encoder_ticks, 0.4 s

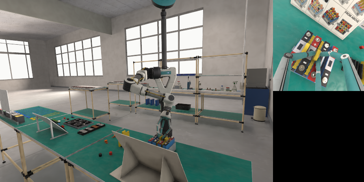R joints 79 23 -107 104 -138 89 30, 527 -79 113, 51 -28 -82, -48 -88 0, 16, tips 0 -18 199, 10 7 198, -12 6 198. Torso joints 543. Base. Camera 1608 -115 622, -98 -12 -14, -12 99 -4
2947,2307,828,3236,481,3057,2386,16,0,-18,199,10,7,198,-12,6,198,543,0,0,2048

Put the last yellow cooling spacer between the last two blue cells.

3014,2420,821,3397,467,3099,2402,31,0,-22,199,18,11,199,-20,11,200,543,0,0,2048
